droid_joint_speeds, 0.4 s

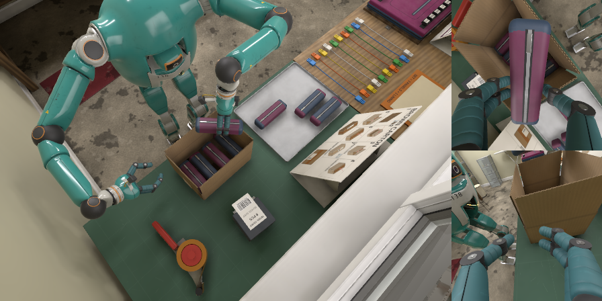R joints 64 71 -38 71 138 -92 10, 500 -270 154, -21 84 -50, 97 14 -19, 40, tips 0 -29 145, 12 28 147, -12 28 146. L joints 112 48 -63 95 95 -89 39, 519 17 250, 12 -19 -97, -81 54 -21, 46, tips 0 32 145, 12 -32 146, -12 -31 146. Torso joints 418. Base. Camera 908 -199 1096, -33 19 -93, 54 84 -2

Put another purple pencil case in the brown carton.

[0.00, -0.01, 0.00, 0.00, 0.00, 0.00, 0.00, 0.68, 0.000, 0.000, 0.000, 0.000, 0.000, 0.000, 0.000, 0.000, 0.000, 0.00, -0.71, -0.11, -0.92, -0.07, 0.19, -1.35, 0.75, 0.000, 0.000, 0.000, 0.000, 0.000, 0.000, 0.000, 0.000, 0.000, 0.001, 0.000, 0.000, 0.000]
